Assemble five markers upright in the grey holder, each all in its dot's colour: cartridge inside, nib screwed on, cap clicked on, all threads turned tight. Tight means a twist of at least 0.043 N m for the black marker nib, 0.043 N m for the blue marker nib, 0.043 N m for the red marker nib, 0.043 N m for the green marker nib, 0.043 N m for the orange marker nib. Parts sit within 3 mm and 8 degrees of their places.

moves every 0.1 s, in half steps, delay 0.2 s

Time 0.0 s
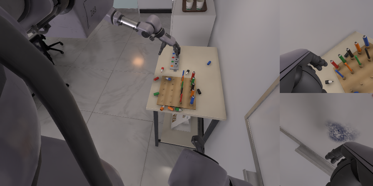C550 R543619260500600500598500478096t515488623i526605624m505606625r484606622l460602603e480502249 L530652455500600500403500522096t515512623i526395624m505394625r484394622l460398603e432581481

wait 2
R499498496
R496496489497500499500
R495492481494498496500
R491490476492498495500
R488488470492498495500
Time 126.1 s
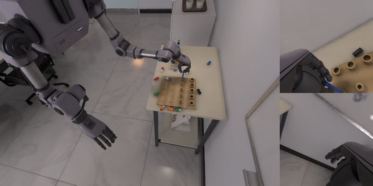C550 R440659323500600500589500454096t515488623i526605624m505606625r484606622l460602603e361649374 L557685448500600500400500496010t515465624i522440625m505441625r489460566l473463560e455644470

Li499506499m500505500
Lt500494498i500504498m500503498r500500499l500500499
Lt501488495i500506497m500504497r500500497l500500497
L500498500t502483493i499507497m500505496
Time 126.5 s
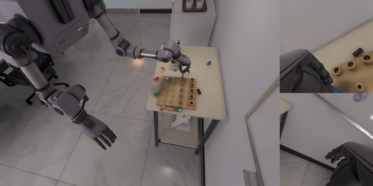C550 R441659323500600500589500454096t515488623i526605624m505606625r484606622l460602603e361649374 L557685448500600500400500496002t515464625i521446626m505447626r489460566l473462560e455644470

L500480500t502485494r500500497
L500460500i499508497m500507497r500500497l500500498
L501442502i499509497l500500498
L502430510500498500500r500500497l500500498
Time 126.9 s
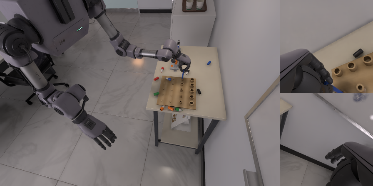C550 R440659323500600500589500454096t515488623i526605624m505606625r484606622l460602603e361649374 L557683448500600500400500496000t515460623i521445626m505446625r489460563l473462557e455644470

L503422535502492499500m500506497r500500497l500500498
L503428563503484501500
L504440593501474502500r500499497l500499498
L505456612498468501500
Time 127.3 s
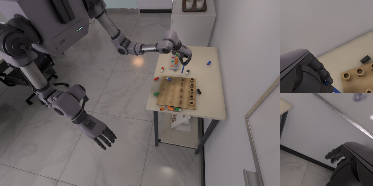C550 R441659323500600500589500454096t515488623i526605624m505606625r484606622l460602603e361649374 L557668452501600500400501492000t515460623i521446626m505447625r489460559l473462554e457643473

L505470623500466500500
L505480623500466500500r500499499l500499498
L506484624500466500500
L506486626501466502500
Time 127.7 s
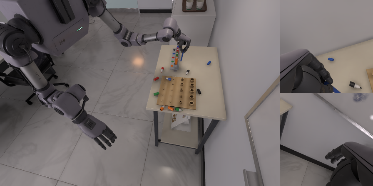C550 R440659323500600500589500454096t515488623i526605624m505606625r484606622l460602603e361649374 L559659479500600500406500466000t515460623i521446626m505447625r488458557l473461552e462637496

L507484628503464501500
L507484622502466499500
L505484623500466500500
L503486619500468500500
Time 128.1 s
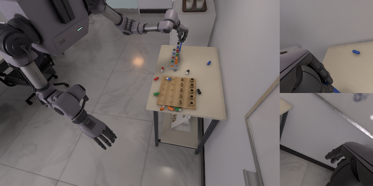C550 R441659323500600500589500454096t515488623i526605624m505606625r484606622l460602603e361649374 L560656505500600500417500444000t515460623i521446626m505447625r488458556l472461551e463626517

L504492599500472500500
L503502574500478500500
L503518540500488500500
L500526517502496499500
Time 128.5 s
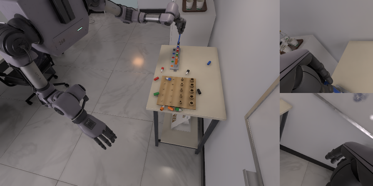C550 R441659323500600500589500454096t515488623i526605624m505606625r484606622l460602603e361649374 L561654526500600499430500428000t515460623i521446626m505447625r488458556l472461551e464615530

L499520503t501487496i499509496r500499499l500499500
L500508500
hold
hold
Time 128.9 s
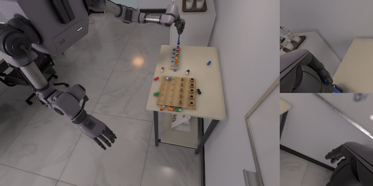C550 R440659323500600500589500454096t515488623i526605624m505606625r484606622l460602603e361649374 L561658528500600500432500427000t515461624i521446625m505447625r488457555l472460551e463616529

L497510499502500495500
L497518499505500492500
L496516500504500494500
hold
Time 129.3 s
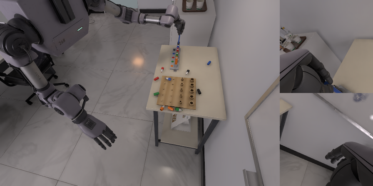C550 R441659323500600500589500454096t515488623i526605624m505606625r484606622l460602603e361649374 L561659528502600501432503427000t515461624i521446625m505447625r488457555l472460551e463617529

hold
hold
L499500498
L499502498
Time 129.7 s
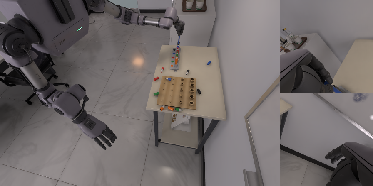C550 R441659323500600500589500454096t515488623i526605624m505606625r484606622l460602603e361649374 L561661528504600503432505427000t515461624i521446625m505447625r488457555l472460551e461618529

L500506500
L500510500
L500510500
L499510498
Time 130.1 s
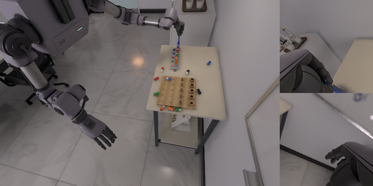C550 R441659323500600500589500454096t515488623i526605624m505606625r484606622l460602603e361649374 L561662528504600503432505427000t515461624i521446625m505447625r488457555l472460551e461619528

L498508501
L497510499
L496514500
L495516498499500503500
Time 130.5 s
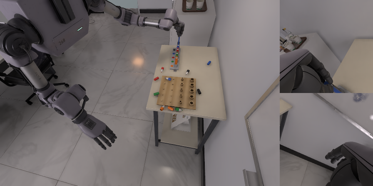C550 R441659323500600500589500454096t515488623i526605624m505606625r484606622l460602603e361649374 L561663528505600503432505427000t515461624i521446625m505447625r488457555l472460551e461620527

hold
hold
L497506499498498501500t500490496i500506498m500504498
L500500500500496500500t500496499i500502500m500501500
L500500500t500501500i500499500m500499500
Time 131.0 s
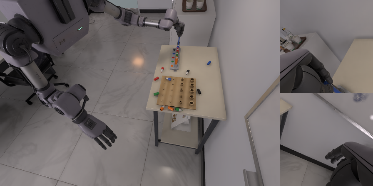C550 R441659323500600500589500454096t515488623i526605624m505606625r484606622l460602603e361649374 L561663528504600503432505427000t515461624i521446625m505447624r488457555l472460551e461620527

L499500498500498500500
L500502500500496500500t500501500
L500498500t500501500i500499500m500499500
L500486500t500503500i500497500m500497500
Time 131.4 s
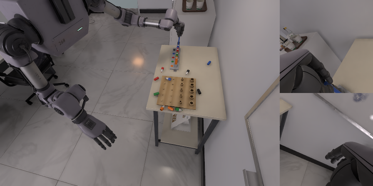C550 R441659323500600500589500454096t515488623i526605624m505606625r484606622l460602603e361649374 L561663528504600503433505426002t515463624i521445625m505446625r488457555l472460551e461621526

L500472500t500507500i501492500m500491500r500501503l500501502
L502464506t500510500i501488499m500486500r500503506l500501504
L506470510498504501500t500512500i501488500m500487501r500503507l500501504
L513480523497508503500t500512500i501489500m500488501r500502506l500501505
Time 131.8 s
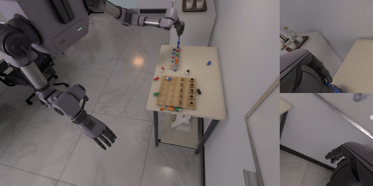C550 R440659323500600500589500454096t515488623i526605624m505606625r484606622l460602603e361649374 L561659528504600503434505425012t515467624i522440625m505441624r488458557l472460552e462618528

L519492533498512505500t500511500i501490501m500490501r500500505l500501504
L522498534498514505500m500492500l500501504
L518500529497512503500r500500502
L511500517499508503500i500498500r500500501
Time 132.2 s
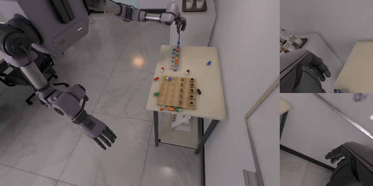C550 R441659323500600500589500454096t515488623i526605624m505606625r484606622l460602603e361649374 L564656533502600501429502429040t515481624i523426625m505426626r489460564l473462558e464613532

hold
hold
hold
hold
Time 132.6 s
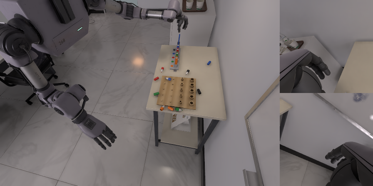C550 R441659323500600500589500454096t515488623i526605624m505606625r484606622l460602603e361649374 L566656536500600500426500433046t515483624i523423626m505422625r489460566l473462559e465611532

hold
hold
L503504492
L507510484
